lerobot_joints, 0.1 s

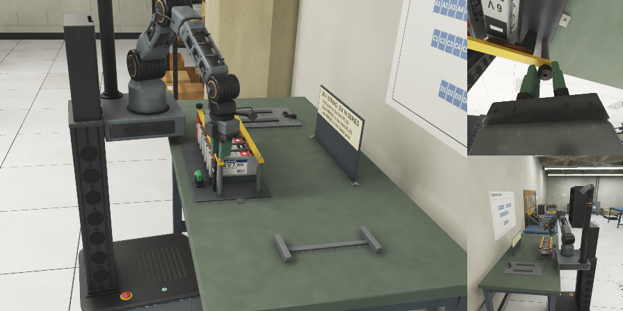R joints 75 39 85 0 56 -99, 196 -507 155, -1 0 -100, 41 -91 0, 24. Torso joints 579. Base. Camera -170 -1730 739, 28 86 -42, 95 -30 4
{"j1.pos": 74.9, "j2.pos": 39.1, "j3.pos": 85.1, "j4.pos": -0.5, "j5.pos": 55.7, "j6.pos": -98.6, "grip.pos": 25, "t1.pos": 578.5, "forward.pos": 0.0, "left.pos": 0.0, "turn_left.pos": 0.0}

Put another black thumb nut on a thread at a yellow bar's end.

{"j1.pos": 74.9, "j2.pos": 39.5, "j3.pos": 85.1, "j4.pos": -0.5, "j5.pos": 55.2, "j6.pos": -98.6, "grip.pos": 0, "t1.pos": 578.6, "forward.pos": 0.0, "left.pos": 0.0, "turn_left.pos": 0.0}
